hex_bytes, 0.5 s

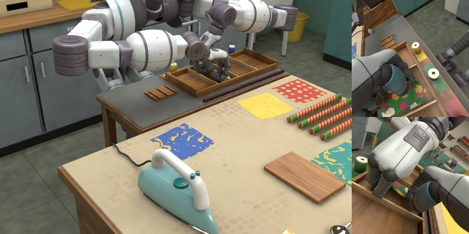R 179 777 1638, 20 97 17, 77 -26 59, 0, tips 22 52 151, 30 68 154, 6 65 152. L 118 776 1722, 13 96 23, 78 -25 57, 0, tips 21 -51 151, 30 -68 154, 6 -65 152. Base. Camera 808, 0 51 86, 100 0 0

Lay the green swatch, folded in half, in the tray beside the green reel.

8057F67FD800800800DA47E168986C80790484A7FB8C8833800800800800800800D7D7DB97C87880C6BE8557FD72083A800800800
